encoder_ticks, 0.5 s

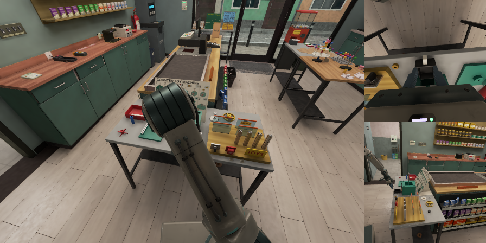R joints -44 39 -29 116 27 14 11, 557 139 57, 33 -8 -94, 24 97 1, 40. Torso joints 518. Base. Head -1 41. Camera 7 148 734, 75 -2 -66, -3 -100 0
1546,2488,1713,3371,2360,2202,2176,40,518,0,0,2048,2031,2520

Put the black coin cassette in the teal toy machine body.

1555,2511,1727,3367,2366,2184,2175,40,518,0,0,2048,2030,2520
